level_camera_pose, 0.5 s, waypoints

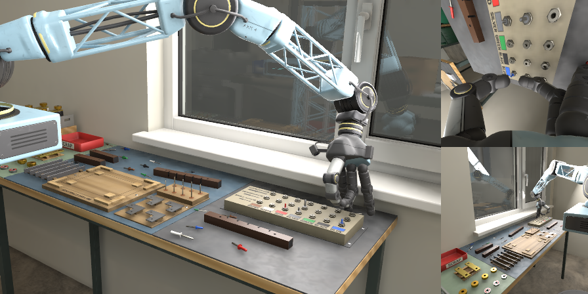R 302 439 1042, -18 86 -47, 62 47 63, 15, tips 0 -21 158, 30 123 159, 0 18 160, -30 125 157. Camera 509, 1 27 96, 100 -2 0
R576610510482586453562547563015t500500500i500500500m500500500r500500500

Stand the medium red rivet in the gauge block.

R578607509482586452562548562015i500505495
